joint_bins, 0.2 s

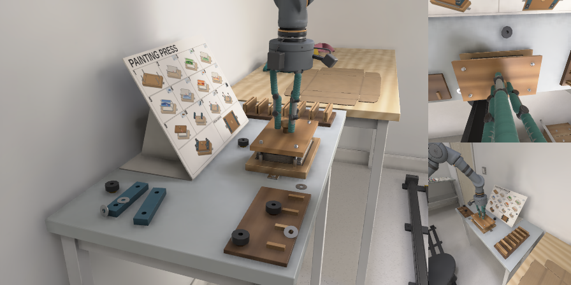R joints 27 -7 38 101 -12 48 -72, 562 -205 87, 1 0 -100, 63 -78 0, 28. Torso joints 731. Base. Camera 386 721 416, 34 -86 -37, -93 -36 -2

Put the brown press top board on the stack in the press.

128 128 130 129 129 124 129 36 128 128 128 128
